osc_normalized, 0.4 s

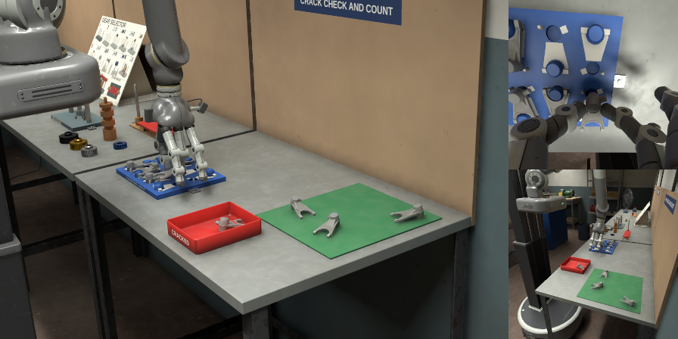R 398 197 58, -7 -5 -100, 5 -100 4, 19, tips 0 -22 175, 30 95 176, 0 20 178, -30 95 177. Base. Camera -252 -1370 652, 46 82 -34, 86 -50 -5

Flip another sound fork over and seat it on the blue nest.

[-0.016, 0.023, -0.072, -0.006, 0.014, -0.042, 0.95, 0.000, 0.000, 0.000, 0.000, 0.000, 0.000, 0.000, 0.000, 0.000, 0.000, 0.000, 0.000, 0.000, 0.000, 0.000]
